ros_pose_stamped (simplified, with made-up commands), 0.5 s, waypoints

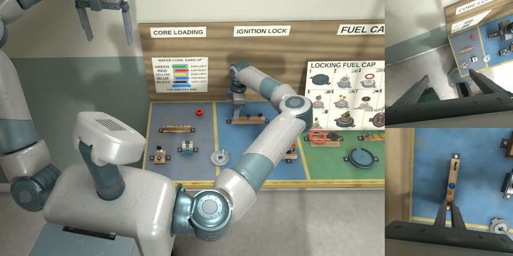R 716 -260 37, -1 0 -100, -98 -19 0, 13. L 560 174 501, 0 0 -100, 0 -100 0, 128. Base. Camera -317 -287 1133, 64 14 -75, 19 -98 -2
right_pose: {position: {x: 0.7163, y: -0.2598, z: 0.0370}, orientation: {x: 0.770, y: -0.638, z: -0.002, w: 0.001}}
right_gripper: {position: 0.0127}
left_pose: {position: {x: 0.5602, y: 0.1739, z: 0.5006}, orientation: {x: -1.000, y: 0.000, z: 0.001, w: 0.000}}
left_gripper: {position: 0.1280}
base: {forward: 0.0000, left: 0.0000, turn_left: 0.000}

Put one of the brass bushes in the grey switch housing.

right_pose: {position: {x: 0.6838, y: -0.2771, z: 0.0791}, orientation: {x: 0.770, y: -0.637, z: -0.001, w: 0.001}}
right_gripper: {position: 0.0002}
left_pose: {position: {x: 0.5601, y: 0.1742, z: 0.5005}, orientation: {x: -1.000, y: 0.000, z: 0.001, w: 0.000}}
base: {forward: 0.0001, left: 0.0000, turn_left: 0.000}
